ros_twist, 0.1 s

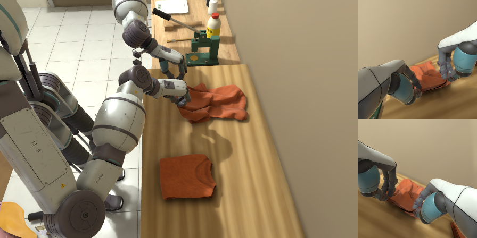R 483 -25 114, 16 21 -97, 99 0 16, 0, tips 20 52 151, 31 65 155, 6 63 153. L 480 92 115, 16 -21 -96, -99 0 -16, 0, tips 22 -54 151, 30 -71 154, 6 -65 152. Base. Camera 438 -731 922, 4 60 -80, 100 -7 0

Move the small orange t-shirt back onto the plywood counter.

right_twist: {linear: {x: -0.072, y: 0.001, z: -0.066}, angular: {x: 0.01, y: -0.04, z: 0.00}}
right_gripper: {position: 0.000}
right_thumb: {thumb_x: 0.000, thumb_y: 0.000, thumb_z: 0.000}
right_index: {index_x: 0.000, index_y: 0.000, index_z: 0.000}
right_middle: {middle_x: 0.000, middle_y: 0.000, middle_z: 0.000}
left_twist: {linear: {x: -0.078, y: -0.001, z: -0.060}, angular: {x: 0.00, y: -0.04, z: 0.00}}
left_gripper: {position: 0.000}
left_thumb: {thumb_x: 0.000, thumb_y: 0.000, thumb_z: 0.000}
left_index: {index_x: 0.000, index_y: 0.000, index_z: 0.000}
left_middle: {middle_x: 0.000, middle_y: 0.000, middle_z: 0.000}
cmd_vel: {linear: {x: 0.000, y: 0.000}, angular: {z: 0.00}}
